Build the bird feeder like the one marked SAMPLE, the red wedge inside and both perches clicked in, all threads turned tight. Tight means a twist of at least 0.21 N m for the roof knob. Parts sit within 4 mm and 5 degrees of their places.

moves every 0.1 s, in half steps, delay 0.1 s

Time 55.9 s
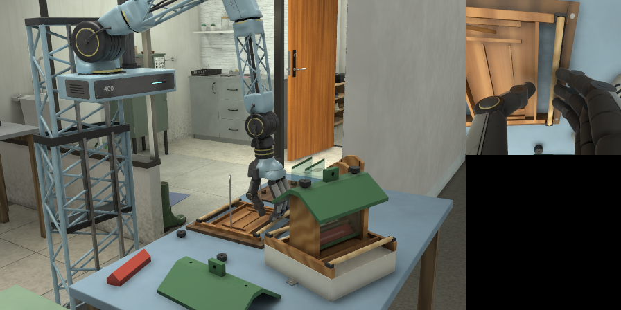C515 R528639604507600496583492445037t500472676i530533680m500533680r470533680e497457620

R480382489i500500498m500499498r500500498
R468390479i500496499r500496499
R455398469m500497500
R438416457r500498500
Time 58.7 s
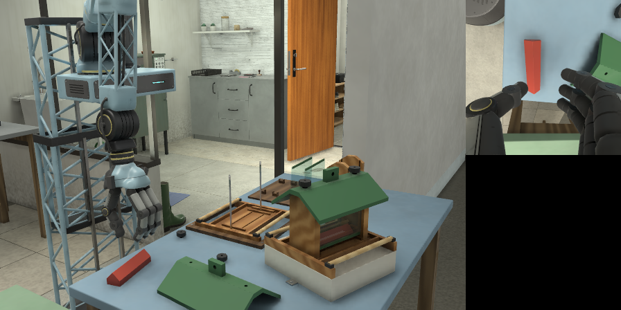C515 R433628534507599489592489462054t500461676i530538678m500538678r470538678e425446555

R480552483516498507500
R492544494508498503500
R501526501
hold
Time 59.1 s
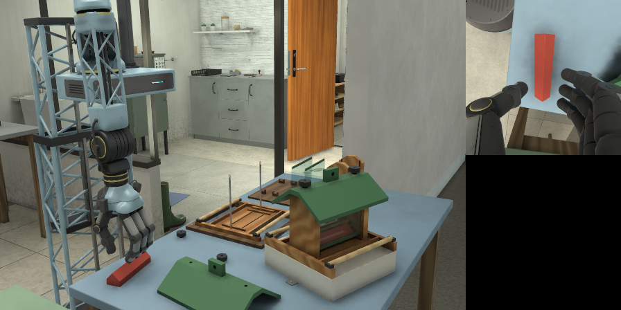C515 R429638531503600499593497462054t500461676i530538678m500538678r470538678e416454549

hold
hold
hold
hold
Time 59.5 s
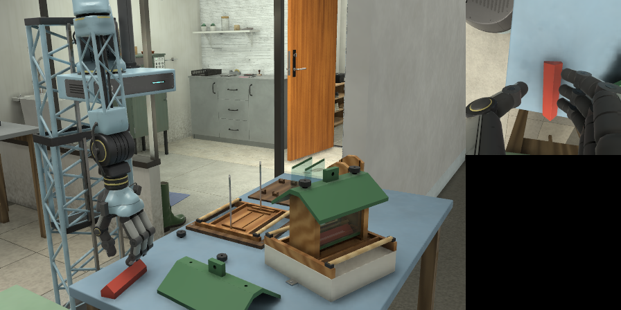C515 R429639531503600499593497462054t500461676i530538678m500538678r470538678e416455548

hold
R500484486
R500472469500498500500
R500482435500496500500
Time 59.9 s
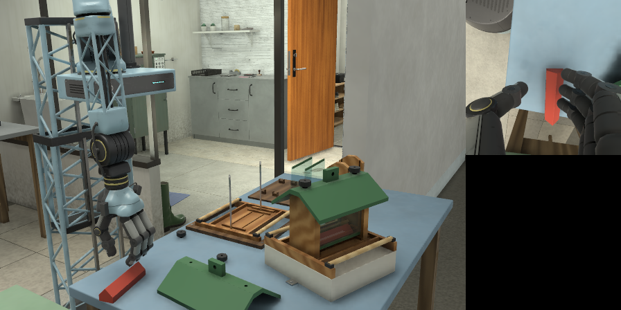C515 R429637529503600499593497462054t500461676i530538678m500538678r470538678e413453548

R499506414500496500500
R499520414500496500500
R499518436
R502508467499498499500
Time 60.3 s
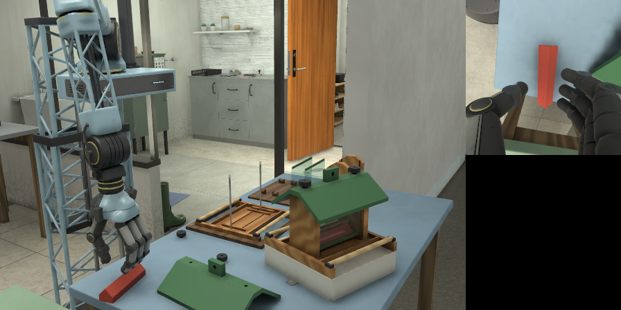C515 R429638514502600499594497465054t500461676i530538678m500538678r470538678e402459544

hold
R501500499
hold
hold
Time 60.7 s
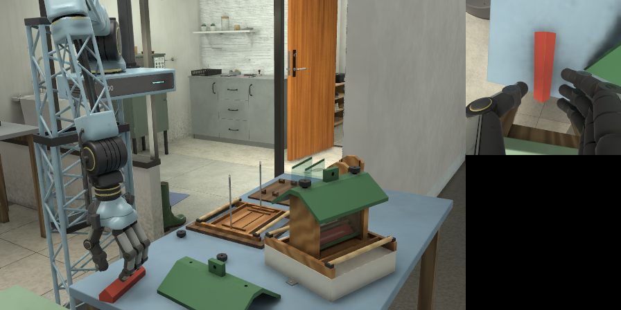C515 R429638511503600499594497465054t500461676i530538678m500538678r470538678e401460543

R500524500
R500550500
R501564501
R501554501
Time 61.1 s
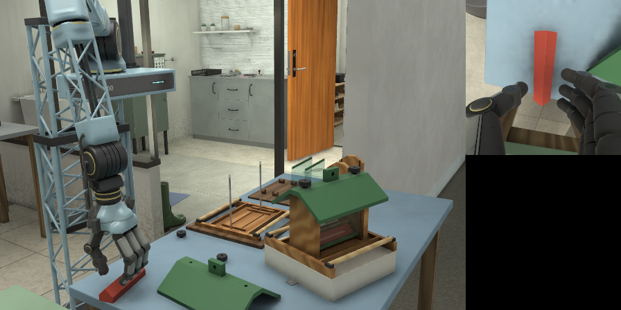C515 R429645511503600499594497465054t500461676i530538678m500538678r470538678e403467541

R500530500
R499510501
R500500500
hold
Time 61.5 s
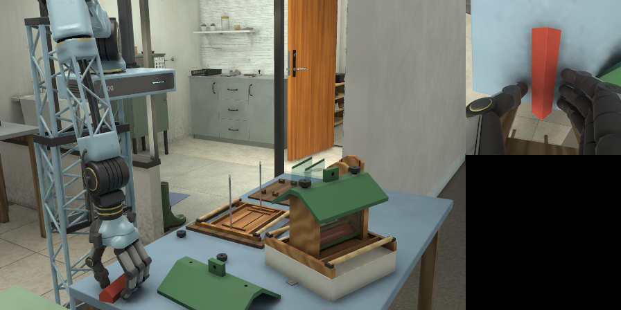C515 R429650511503600499594497465054t500461676i530538678m500538678r470538678e405470540

hold
hold
Rt500502500i500498500m500498500r500498500
Rt500505500i500494500m500495500r500495500
Rt500509500i500491500m500491500r500491500
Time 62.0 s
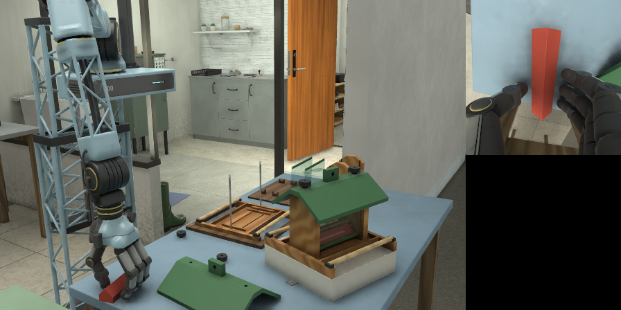C515 R429650512503600499594497465054t500461676i530538678m500538678r470538678e405470540

Rt500511500i500489500m500489500r500489500
Rt500504499i500498499m500498499r500498499
Rt500514496i500493498m500493498r500493498
Rt500524491i500488496m500488496r500488496
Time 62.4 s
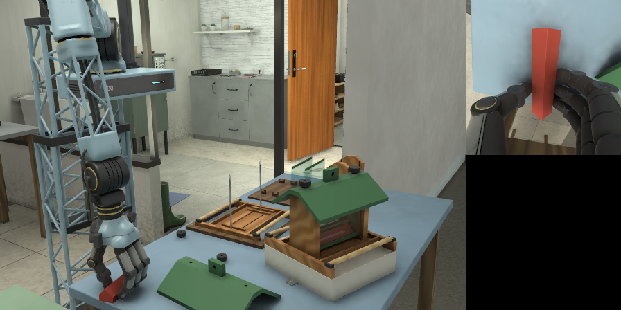C515 R429650512503600498594497465038t500468676i530529678m500529678r470529678e405470540

Rt500531487i500483495m500483495r500483495
R500496500i500483495m500483495r500483495
R501482501t500530488i500482495m500482495r500482495
R503466506t500529488m500483495r500483495
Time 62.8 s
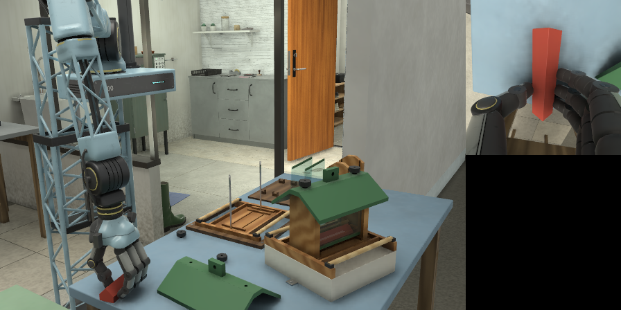C515 R429650512503600498594497465034t500472675i530529678m500529677r470529677e405470540

R514454520500502500500i500483495
R527448536
R545442554500502500500
R555436567500502500500t500528488
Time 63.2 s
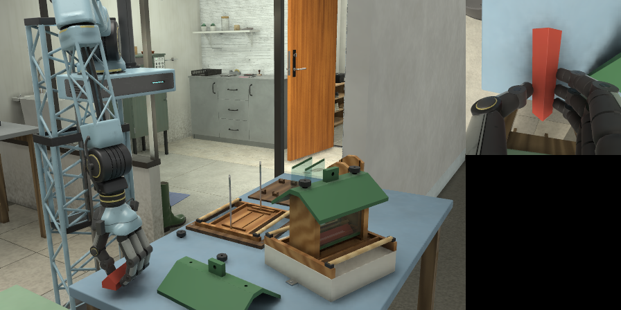C515 R432642515503600498593496464034t500471675i530528678m500528677r470528677e407462543

R560432575501504501500
R560434578501504501500
R560436578501504501500
R560438578501504501500
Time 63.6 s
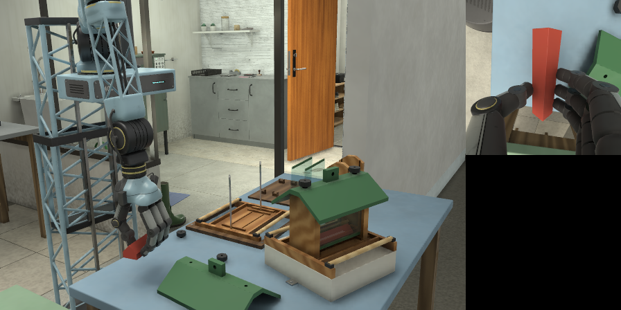C515 R443629529503600498593496462034t500471675i530528678m500528677r470528677e421447553

R563436578501506499500
R563436578501506499500
R562436577
R562438577501504501500
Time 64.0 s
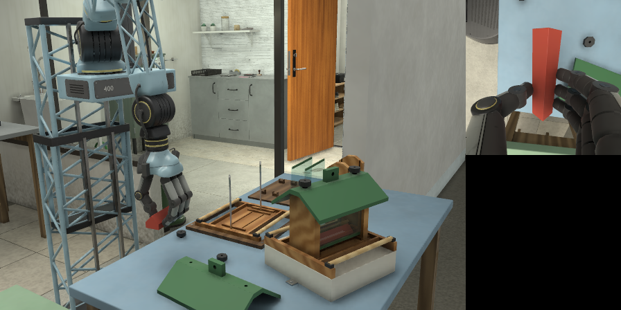C515 R456616545503600498591496459034t500471675i530528678m500528677r470528677e432434566

R562438577501506501500
R560438578501506501500
R560436578501506499500
R560436578501506499500
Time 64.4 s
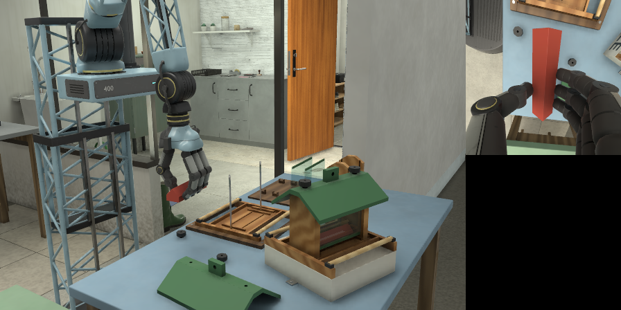C515 R468604561502600498590497456034t500471675i530528678m500528677r470528677e440423582

R560438578
R562438577501504501500
R563438578501506501500
R560438578500506500500
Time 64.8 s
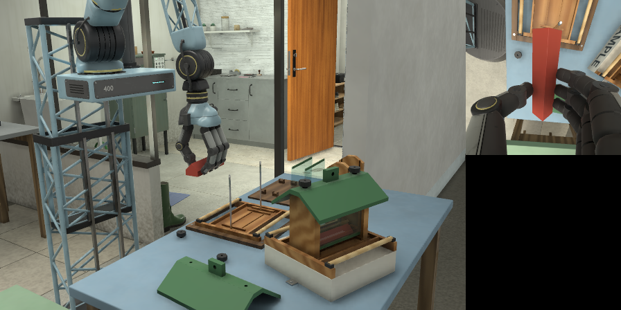C515 R480591577503600498588497453034t500471675i530528678m500528677r470528677e443412597

R559442577501506499500
R559448574
R556468568501504501500
R550490563
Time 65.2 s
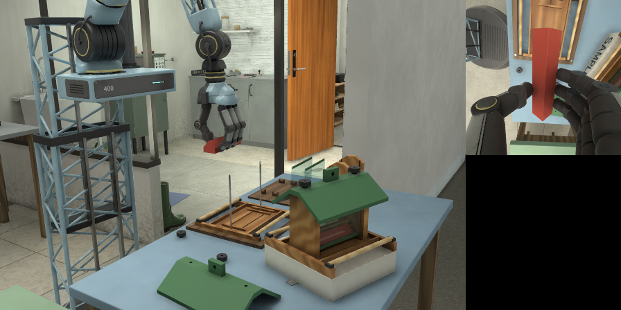C515 R494578594503600499586497449034t500471675i530528678m500528677r470528677e445404615

R543516555500502500500
R538538547501502499500
R531564540501504499500
R528586534
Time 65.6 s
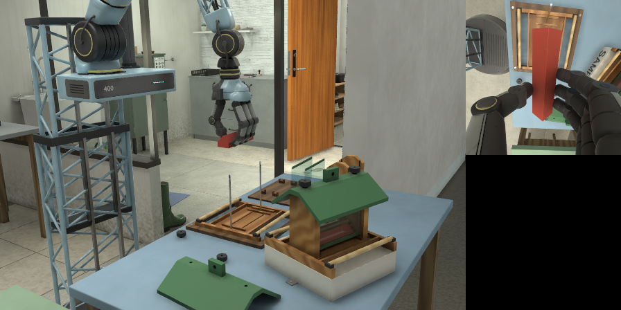C515 R502581604502600499585497448034t500471675i530528678m500528677r470528677e452406619

R521602527500504500500t500527489
R514610520
R510614513
R508616509
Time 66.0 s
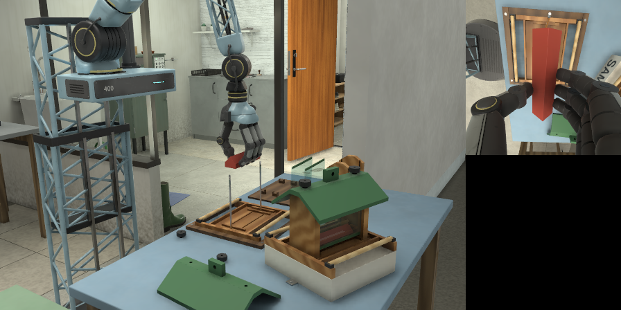C515 R506600610502600499584498445034t500471675i530528678m500528677r470528677e470420619

R504616504
R501614501
R499612501
R500606500
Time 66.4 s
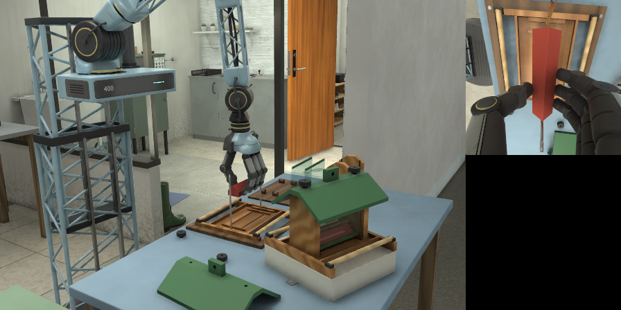C515 R508627612502600500584498445034t500471675i530528678m500528677r470528677e490445617

R500586500
R499560499
R499530499
hold
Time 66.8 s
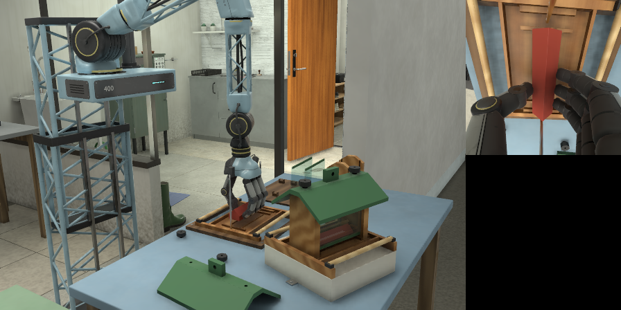C515 R507642612502600500584498445034t500471675i530528678m500528677r470528677e495457617

R500500500
hold
hold
R500502500500502497500
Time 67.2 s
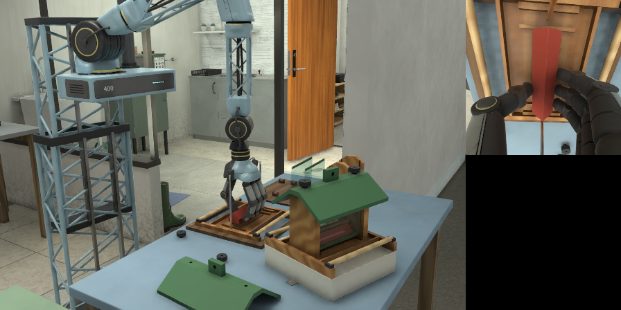C515 R507644612502600499584498445034t500471675i530528678m500528677r470528677e496458617

R500506500499502496500
R499510501499502496500
R500510503
R499512501500500497500
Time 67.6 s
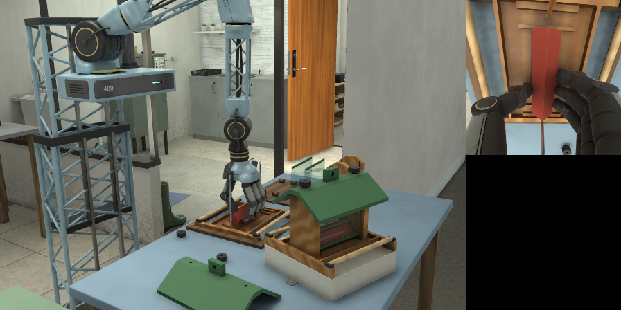C515 R507645612505600499583495444034t500471675i530528678m500528677r470528677e497460617

R499512499499500499500
R499512499
R501510501
R500508500
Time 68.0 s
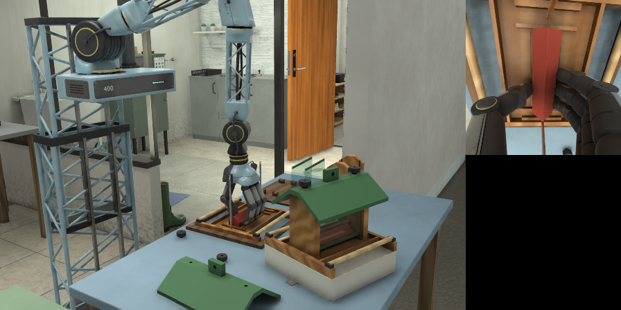C515 R507647612505600498583495444034t500471675i530528678m500528677r470528677e498462618

R500500500
hold
R500500500
hold
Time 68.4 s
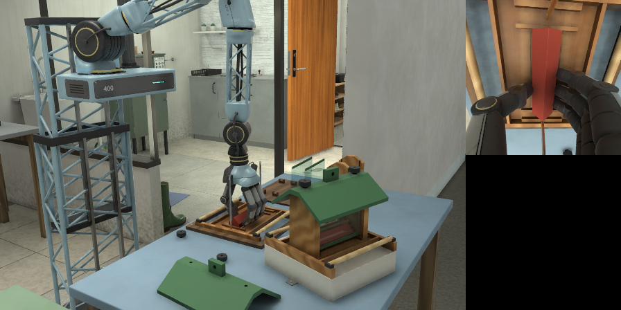C515 R507648612505600498583495444034t500472675i530528678m500528677r470528677e498462618

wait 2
Rt500526490i500484495m500484496r500484496
Rt500513496i500492498m500492498r500492498
R499498499t500499500i500499500m500499500r500499500
Ri500501500m500501500r500501500
hold
R500500500t500501500i500501500m500501500r500501500
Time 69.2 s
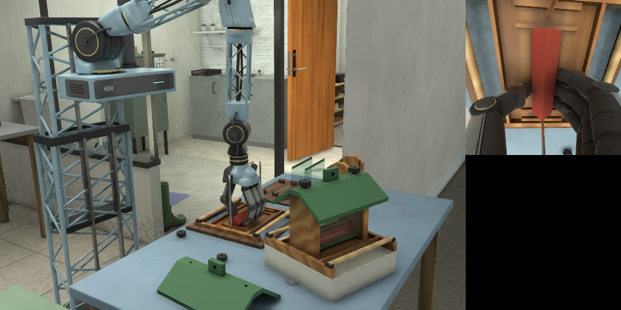C515 R507647612505600498583495444037t500469675i530529678m500529678r470529678e498462618

R500496500t500499500i500502500m500502500r500502500
R500476500t500498500i500503500m500503500r500503500
R500450500
R500416500t500497500
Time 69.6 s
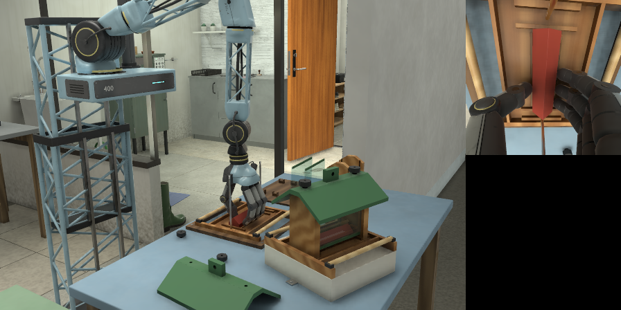C515 R507645612505600498583495444041t500468675i530532678m500532678r470532678e496458618

R501396501
R516388507t500498500
R535394516t500498500
R562410526
